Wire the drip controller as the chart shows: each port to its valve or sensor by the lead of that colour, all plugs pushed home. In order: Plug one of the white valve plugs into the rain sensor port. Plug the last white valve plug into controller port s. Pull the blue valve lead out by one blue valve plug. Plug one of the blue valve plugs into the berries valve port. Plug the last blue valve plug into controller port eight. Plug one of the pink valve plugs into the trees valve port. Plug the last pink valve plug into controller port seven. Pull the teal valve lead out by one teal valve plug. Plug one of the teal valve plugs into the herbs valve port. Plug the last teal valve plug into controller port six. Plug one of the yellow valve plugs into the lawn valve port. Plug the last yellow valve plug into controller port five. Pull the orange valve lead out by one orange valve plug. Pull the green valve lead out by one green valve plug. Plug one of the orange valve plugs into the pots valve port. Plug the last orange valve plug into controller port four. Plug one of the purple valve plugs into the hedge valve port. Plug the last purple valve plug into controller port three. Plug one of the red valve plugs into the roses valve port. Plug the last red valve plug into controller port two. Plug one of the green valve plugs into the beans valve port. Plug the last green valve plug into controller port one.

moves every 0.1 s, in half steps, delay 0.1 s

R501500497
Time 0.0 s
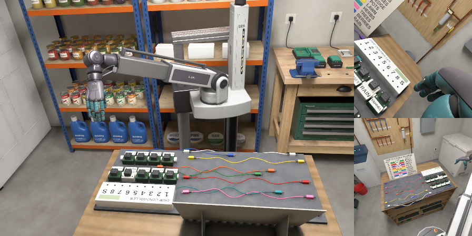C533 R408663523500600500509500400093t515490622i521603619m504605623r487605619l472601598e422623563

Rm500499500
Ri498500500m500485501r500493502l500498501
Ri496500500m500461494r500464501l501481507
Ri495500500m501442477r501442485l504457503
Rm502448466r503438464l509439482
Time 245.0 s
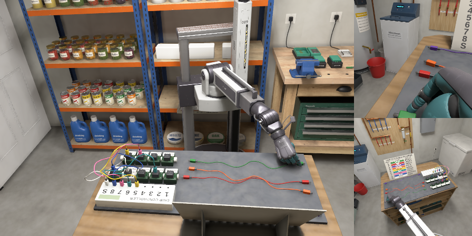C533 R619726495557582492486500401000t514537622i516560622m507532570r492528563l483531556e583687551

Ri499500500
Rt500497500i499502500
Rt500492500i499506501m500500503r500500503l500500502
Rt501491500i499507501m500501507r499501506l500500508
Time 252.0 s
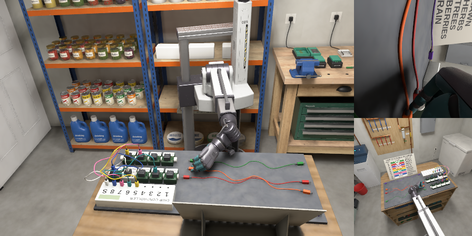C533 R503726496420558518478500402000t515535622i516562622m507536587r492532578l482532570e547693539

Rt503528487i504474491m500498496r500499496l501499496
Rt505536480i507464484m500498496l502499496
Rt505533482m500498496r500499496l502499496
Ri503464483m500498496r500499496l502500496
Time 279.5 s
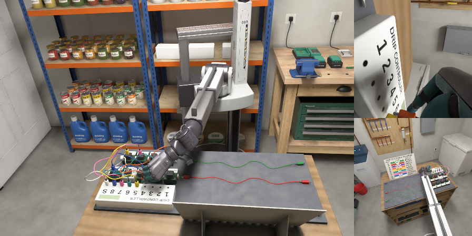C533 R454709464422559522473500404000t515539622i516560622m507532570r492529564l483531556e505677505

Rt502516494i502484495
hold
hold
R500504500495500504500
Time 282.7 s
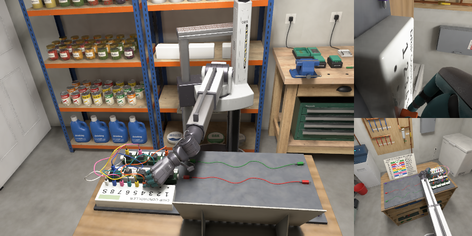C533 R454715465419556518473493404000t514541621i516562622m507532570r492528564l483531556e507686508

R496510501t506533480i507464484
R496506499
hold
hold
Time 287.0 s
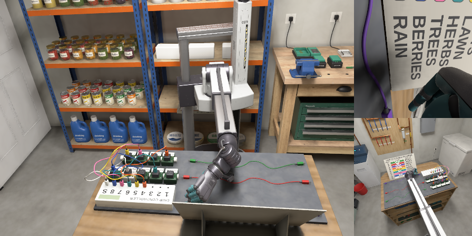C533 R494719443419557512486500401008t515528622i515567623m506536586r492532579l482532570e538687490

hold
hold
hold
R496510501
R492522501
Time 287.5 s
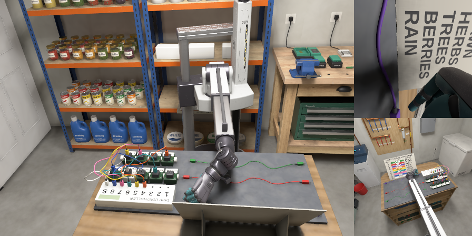C533 R493722443418557511487500401008t515528622i515567623m506536586r492532579l482532570e537689491

R492524501499502498500
R496518499
R498510501
hold
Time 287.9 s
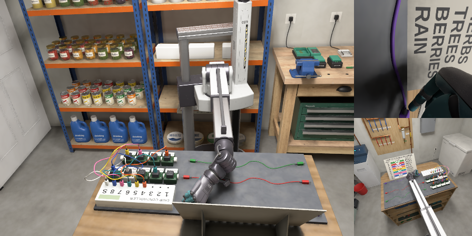C533 R492726444419558511486500401008t515528622i515567623m506536586r492532579l482532570e536693491

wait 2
Rt500503500i500498500
Rt500505500i501496500
hold
Rt500505500i501496499
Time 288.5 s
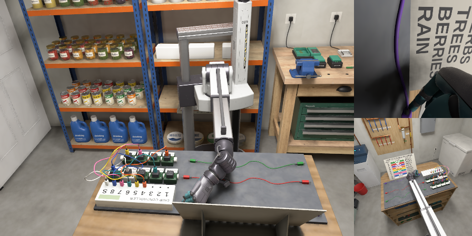C533 R492726444419558511486500401005t515531622i515565623m506536586r492532579l482532570e536693491

Rt500504500i500495499
Rt500504500i500497499
Rt499504500i499503501
Rt501512495i501495499m501499499r500499498l500500499
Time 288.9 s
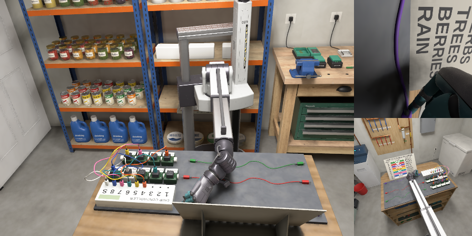C533 R492726444419558511486500401000t515535622i516561622m506536586r492532579l482532570e536693491

Rt503523488i503480493m501498496r500499496l501499497
Rt505530482i506466485l501499496
Rm500498496r500499496l502499496
Ri506467485m500498496r500499496l501499496
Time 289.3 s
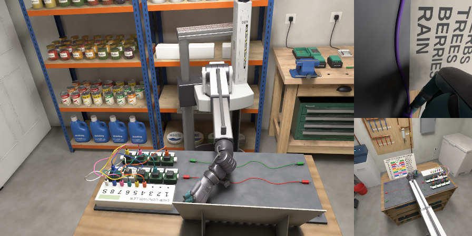C533 R492726444419558511486500401000t515540620i516561622m507535584r492531576l483532567e536693491

Rm500498496r500499496l501499496
Rt504528484m500498496r500499496l501499496
Rm500499496r500499496l501500496
R500496500m500499496r500499496
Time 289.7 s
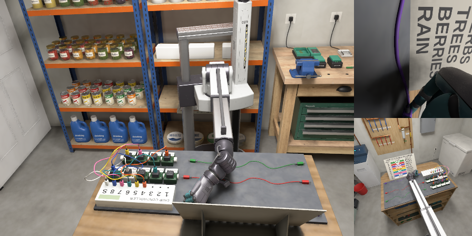C533 R492726444419558511486500401000t515540620i517561622m506534581r492530571l484530562e536693491

R500486500m500499496r500499496l500500498
R500470500499502496500m500499496r500499496l500500498
R497452499494504489500m501499496r500499496
R496442499489508481500m501499496r500500496l500501499
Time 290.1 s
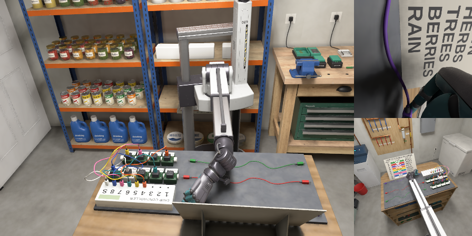C533 R492724444420558511486500401000t515540620i517561622m506533577r492529568l484530559e536690491

R494438502484512474500m500499496l500501499
R495436504483514470500
R494436506482514468500m500500497r499501498
R491440510483514470500
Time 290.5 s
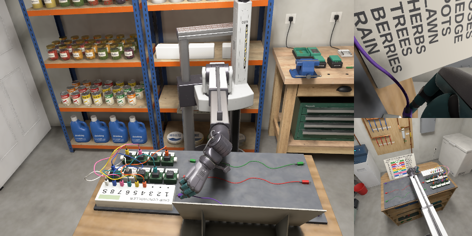C533 R491710444434575510476492403000t515540620i517561622m507532572r492528565l483531556e531676492

R489442517483514470500
R485444524480514469500
R484448531480514469500
R482456538483514470500
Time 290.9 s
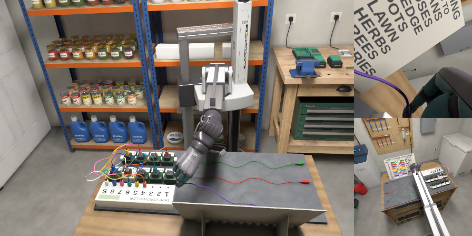C533 R490698448454588505464486408000t515540620i517561622m507532571r492529564l483531556e525661496

R480464544483514470500t506527485m500500499r500500498
R480474550482514468500
R477482553482514468500
R475492556483514470500
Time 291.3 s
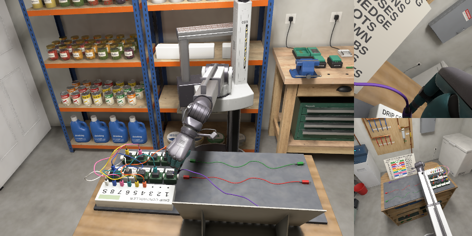C533 R486692458475597496451484414000t515540620i517561622m507532570r492529564l483531556e516652508

R476498558481514471500
R476502558480514469500
R476506558482512468500
R475512556482512468500
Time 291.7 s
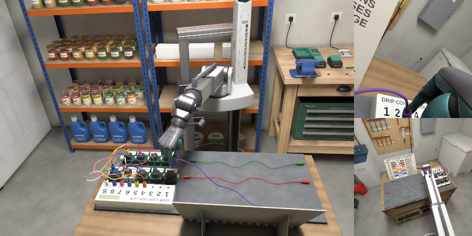C533 R482691469496599484440485422000t515540620i517561622m507532570r492529564l483531556e506652523

R477520555483514470500
R481530547483514470500
R484540540482514468500
R487548528482514468500
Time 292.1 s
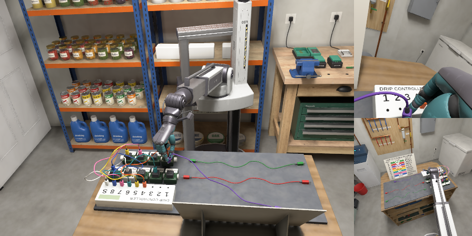C533 R478696480516594471429490430000t515540620i517561622m507532570r492529564l483531556e498657537

R490550514483514470500
R495544504486512473500
R497534503487510477500
R499520503490506484500
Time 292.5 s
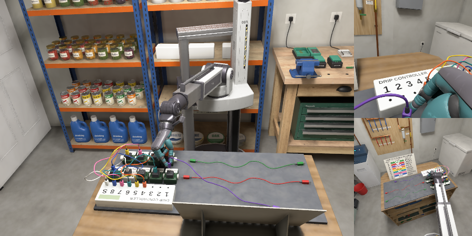C533 R477705482532585458422498438000t515540620i517561622m507532570r492529564l483531556e492668545

R500508500495504493500t505531482i505468486
hold
R499500498
Rt506532482i506466485
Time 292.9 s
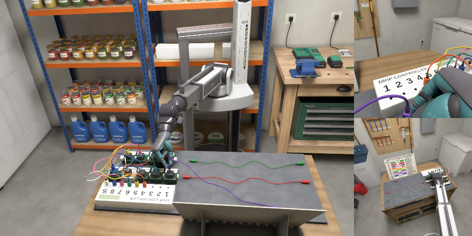C533 R477707483535582454420500440000t515540620i517561622m507532570r492529564l483531556e491671547

hold
Rt506533481i507465484
R502504499496500501500
R504510499491500503500
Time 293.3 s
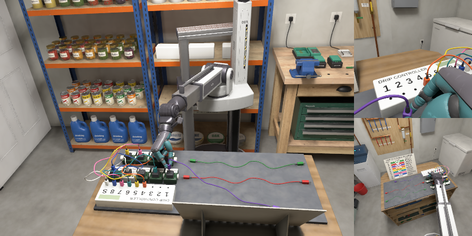C533 R477707482534582454420500440000t514541621i516562622m507532570r492529564l483531556e491671547

R504512499
R502510499497500503500
R500508500
R500508500
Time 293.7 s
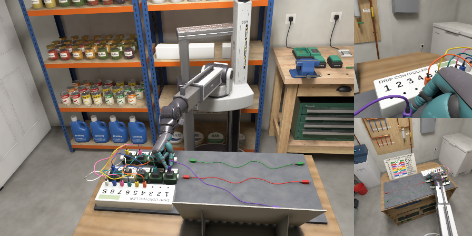C533 R477709482533581451420496440000t514541621i516562622m507532570r492529564l483531556e492674548

R499508498
R501508497
R501508497
R501510497
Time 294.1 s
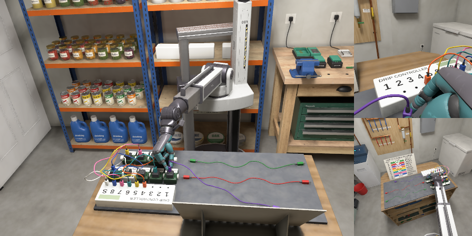C533 R477710483533581451420495440000t515541621i516562622m507532570r492529564l483531556e492676549

Rt506534480i507464483
hold
hold
R501510497
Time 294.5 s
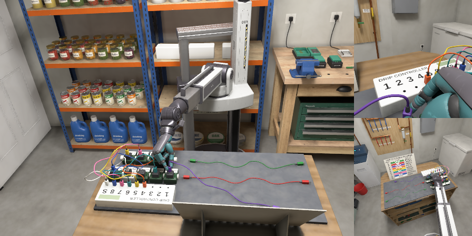C533 R477711483532581450420495440000t515541621i516562622m507532570r492529564l483531556e493676549

R501512497
R501514496
R502516495
R503516497
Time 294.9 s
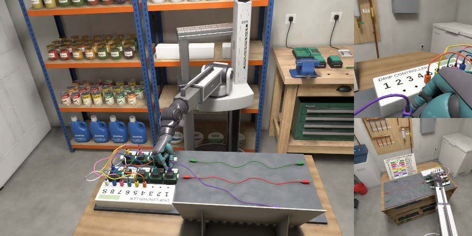C533 R477711483532580450420495440000t515541621i516562622m507532570r492529564l483531556e493676549

R503518497
R502518495
R502520495
R502516495
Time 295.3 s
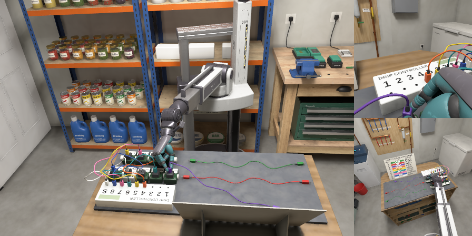C533 R477713483532581450420495440000t515541621i516562622m507532570r492529564l483531556e493678549

R502516495
R502516495
hold
R502512495
R502508495
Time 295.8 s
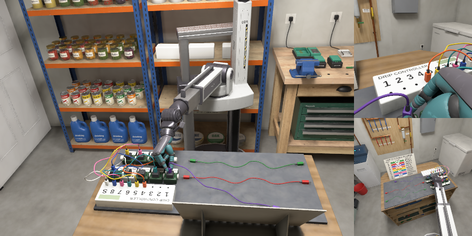C533 R477713483532580450420495440000t516542621i516562622m507532570r492529564l483531556e493678549

hold
hold
R501504497t505532481r500500499
R499502498t503523488i504472490m500500503r500500502l500500502
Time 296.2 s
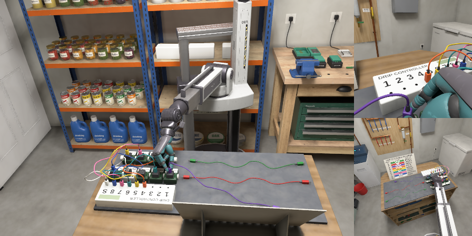C533 R477713483532581450420495440000t515542621i516562622m507532570r492529564l483531556e493678549

R499502498t501503497i501490497m499502511r500501506l500500508
Rt500489501i499503500r499502512l500501509
Rt499487501i498504500m499504514l499501511
R499500498t499487502i498505501r499501507
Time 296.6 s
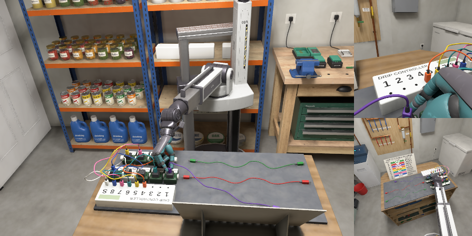C533 R477713483533581451420495440000t515536621i516564622m506534580r492530573l483532563e492677549

R499500496t500493501m500501504r500501503l500500504
R496500495t500499500i500501500m500501502l500501503
Ri500499500
hold
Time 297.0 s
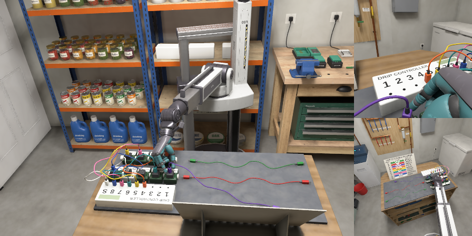C533 R477713482533581451420495440009t515528622i515567623m506536586r491531578l482532569e492677548

hold
R498484505t500501500i500499500
R497462510t501506499i501494499m500500499l501500500
R503434509t500501500i500499500m500500499l500500501
R518418504t501504499i501494499l501500500
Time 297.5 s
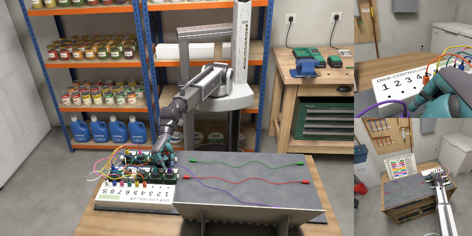C533 R476709483533581451420496440006t515530622i515566623m506536587r491531578l482533570e492674549

R551428488500496500500t501509497i502489498m500498496r500499496l501499497
R580450469500492500500t502517494i503481495m500498496
R595470457502490499500t499496501i499506501m500500501r500500501l500500501
R598480452501490497500
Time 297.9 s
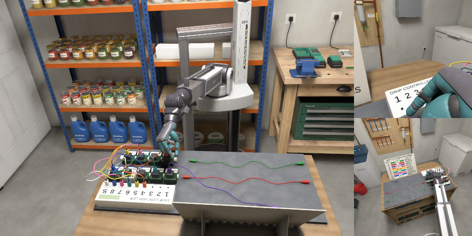C533 R486694481534581452422495438000t516539619i517554620m506535584r492531576l482532568e499662548

R598490452501488497500r500501502
R597494450502486499500
R597498450500486500500i500501500
R597500450500488500500
